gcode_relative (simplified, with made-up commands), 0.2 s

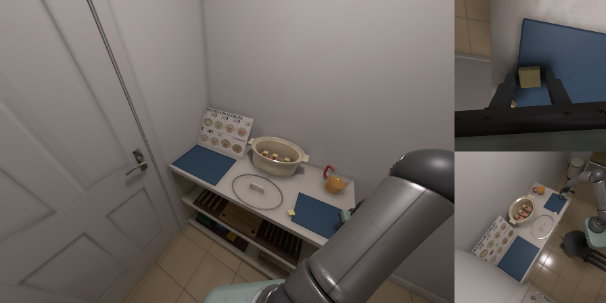R 302 -425 25, 10 -4 -99, 37 93 0, 44. Base. Head -5 38. Camera 18 143 740, 78 -7 -62, -9 -100 0

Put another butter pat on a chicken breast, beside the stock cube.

G91 G1 X0.0 Y0.0 Z0.0 A0.0 B0.0 C0.0 S27.4
